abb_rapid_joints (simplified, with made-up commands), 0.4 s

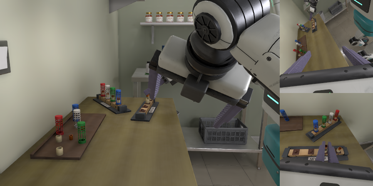R joints 66 74 -51 116 -128 72 50, 579 -400 938, 78 -13 -62, -17 -99 0, 11. L joints 70 78 -31 104 -46 90 -64, 387 258 1059, 17 -76 -62, -93 8 -35, 128. Torso joints 215. Base. Camera 380 747 1196, 20 -95 -22, -98 -20 0
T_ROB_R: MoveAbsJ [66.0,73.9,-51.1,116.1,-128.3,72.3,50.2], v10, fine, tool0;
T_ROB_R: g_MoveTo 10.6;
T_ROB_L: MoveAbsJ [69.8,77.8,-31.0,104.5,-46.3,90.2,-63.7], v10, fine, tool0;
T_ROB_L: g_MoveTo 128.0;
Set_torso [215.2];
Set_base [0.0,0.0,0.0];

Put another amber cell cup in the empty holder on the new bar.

T_ROB_R: MoveAbsJ [65.7,74.3,-51.2,116.2,-128.1,72.0,50.1], v10, fine, tool0;
T_ROB_R: g_MoveTo 6.3;
T_ROB_L: MoveAbsJ [69.8,77.8,-31.0,104.5,-46.4,90.2,-63.7], v10, fine, tool0;
Set_base [-0.1,0.0,0.0];
